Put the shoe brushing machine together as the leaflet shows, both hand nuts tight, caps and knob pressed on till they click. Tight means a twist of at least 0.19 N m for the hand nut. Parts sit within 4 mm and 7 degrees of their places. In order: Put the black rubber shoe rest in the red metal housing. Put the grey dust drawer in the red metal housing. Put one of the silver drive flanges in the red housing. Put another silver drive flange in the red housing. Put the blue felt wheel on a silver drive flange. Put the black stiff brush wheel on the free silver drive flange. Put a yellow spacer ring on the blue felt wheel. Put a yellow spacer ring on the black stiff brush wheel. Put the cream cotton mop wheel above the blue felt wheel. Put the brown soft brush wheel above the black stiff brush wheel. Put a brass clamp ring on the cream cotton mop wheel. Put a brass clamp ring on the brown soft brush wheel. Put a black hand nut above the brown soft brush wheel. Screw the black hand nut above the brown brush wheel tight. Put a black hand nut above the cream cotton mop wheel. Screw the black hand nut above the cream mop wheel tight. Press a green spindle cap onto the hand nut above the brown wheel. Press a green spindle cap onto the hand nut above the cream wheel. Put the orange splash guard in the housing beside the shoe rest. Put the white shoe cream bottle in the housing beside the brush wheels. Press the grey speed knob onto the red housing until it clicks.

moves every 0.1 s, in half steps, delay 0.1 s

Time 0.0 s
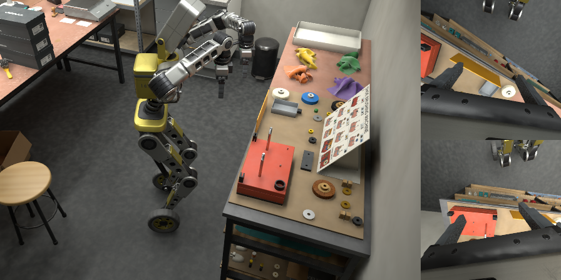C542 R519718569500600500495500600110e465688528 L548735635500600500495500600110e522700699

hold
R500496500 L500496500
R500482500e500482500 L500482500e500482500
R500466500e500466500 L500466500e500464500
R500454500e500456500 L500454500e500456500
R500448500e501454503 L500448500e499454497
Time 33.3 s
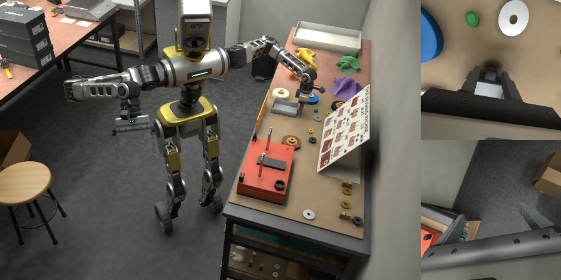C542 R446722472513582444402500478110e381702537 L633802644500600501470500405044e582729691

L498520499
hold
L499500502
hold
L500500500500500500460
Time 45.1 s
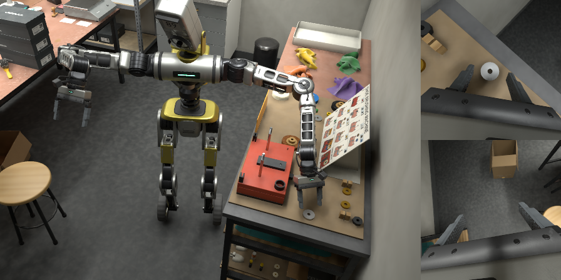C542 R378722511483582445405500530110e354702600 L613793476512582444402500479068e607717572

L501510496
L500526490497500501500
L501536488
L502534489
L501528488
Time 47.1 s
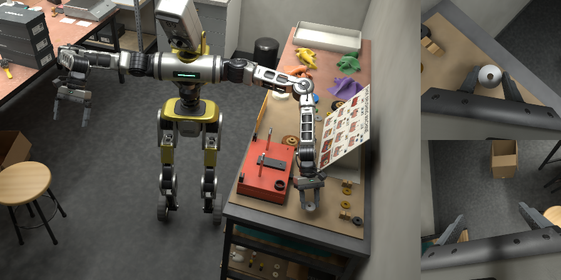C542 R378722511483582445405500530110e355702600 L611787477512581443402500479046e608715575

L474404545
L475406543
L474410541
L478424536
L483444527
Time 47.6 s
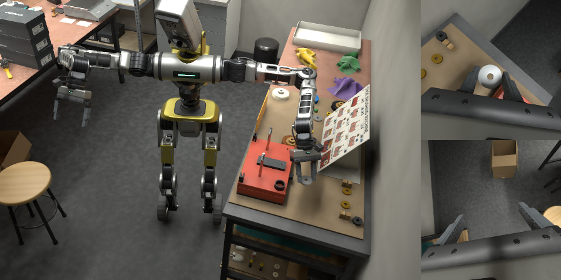C542 R378722511483582445405500530110e355702600 L604763488512581443402500479046e612714590

L493470514
hold
hold
hold
B500500501
B500500505
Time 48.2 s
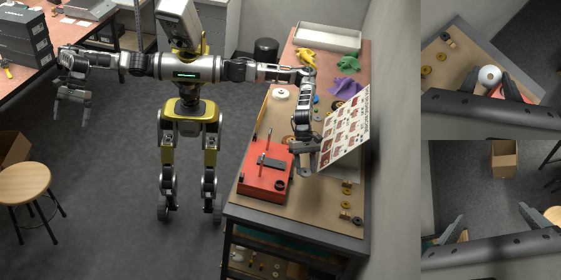C542 R378722511483582445405500530110e355702600 L603759490512582443402500479046e612714591

B500500513
L500500500 B500500522
R503500499 L502500501 B500500532
B500500541
B500500549
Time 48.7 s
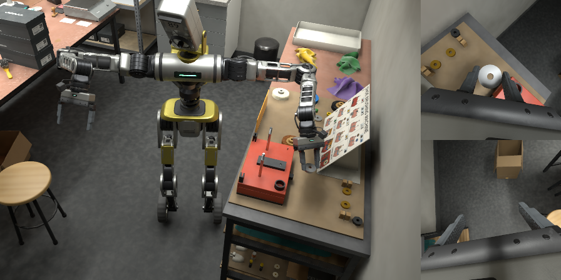C542 R387722502487582444403500523110e357702587 L613759500516582445404500472046e614714604

R501500498 L502500501 B500500555
B500500562
B500500568
B500500572
L501500503 B500500575
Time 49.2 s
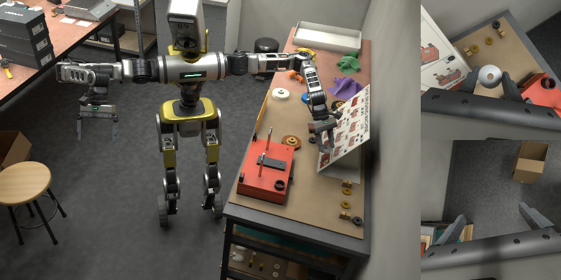C542 R416722483500582443400500500110e368702557 L637759533529582450413500450046e614714636

L499500502500498500500 B500500578
R502498501 B500500580
L500500500 B500500581
R500500500 B500500580
B500500578
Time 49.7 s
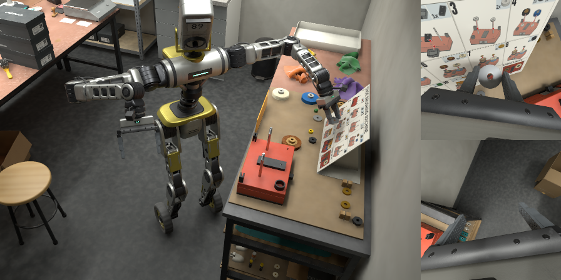C542 R460722469517582445405500470110e392702525 L655759583543582461433500426046e602714675

B500500574
B500500570
B500500565
B500500560
B500500553
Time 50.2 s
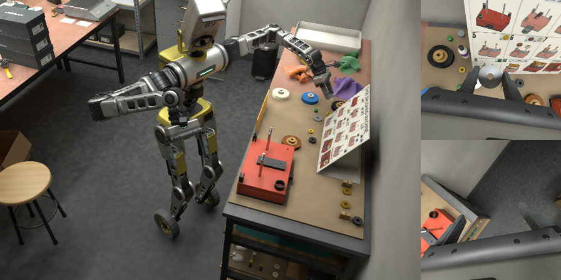C542 R497722468530582451415500447110e414702507 L658759626551582473453500412046e586714699

B500500545
R498500499 L499498497 B500500536
B500500528
R498500499 B500500519
R497500501 L501500498 B500500509
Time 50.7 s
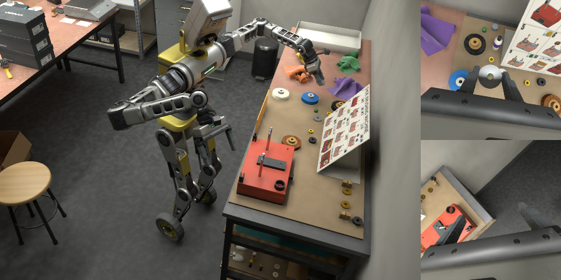C542 R522722472538582457425500434110e434702497 L654759655555582482469500405046e571714715

L502500497500502500500
R498500499
hold
hold
L498500496
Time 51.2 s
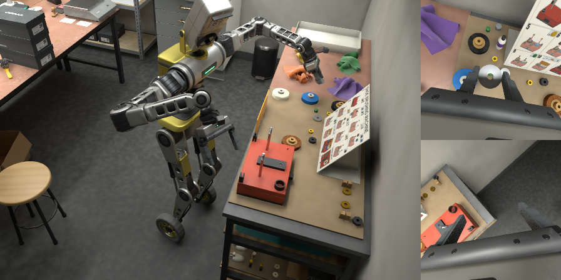C542 R522722472538582457426500433110e434702497 L654759656555582482468500405046e571714715

L484496477500506500500
L470494452500510500500
L456492430500514500500
L446490416500518500500
L441490413500520500500
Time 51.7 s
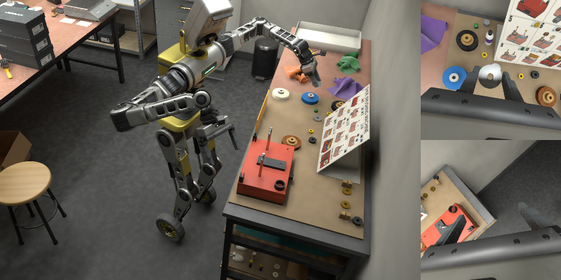C542 R523722472538582457426500433110e434702497 L645757642553581476459500409046e573713713

L439490412500520500500
L442490411500520500500
L442490411500520500500
L442490411499520502500e533480462
L442490411499520502500e535476456
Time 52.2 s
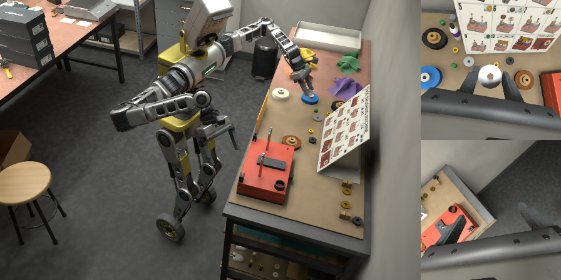C542 R523722472538582457426500433110e434702497 L630755620548581468444500417046e579711707

L441488413500520500500e536474447
L441488413500520500500
L442488411500520500500
L441490413500520500500
L441486413500520500500
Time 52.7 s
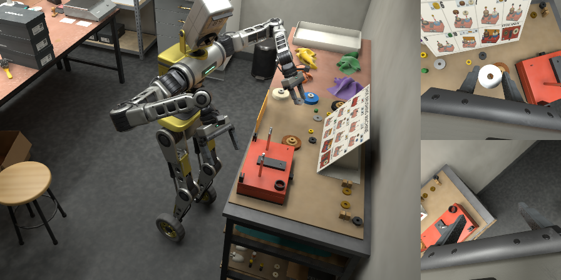C542 R523722472538582457426500433110e434702497 L612751593541582459428500430046e591704688

L439486412499520502500e526476421
L442488411499520502500e520470419
L441488413500522500500e516480417
L441486413500520500500e511482413
L441488413500520500500
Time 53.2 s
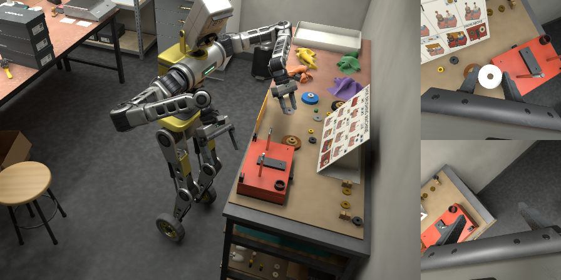C542 R523722472538582457426500433110e434702497 L598748572532582453417500444046e596699670

L441490413498520499500
L440492415500520500500
L440496415500518500500
L439498412499518502500e484494411
L439502412497518501500e479496415
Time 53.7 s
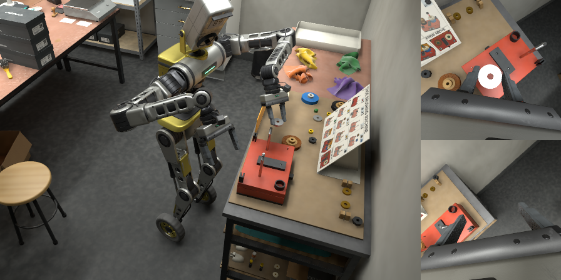C542 R523722472538582457426500433110e434702497 L581746548523582448409500460046e596696646

L440502415498516499500
L440504417500516500500
L444504420500516500500
L452504433498512499500
L464502451498510499500
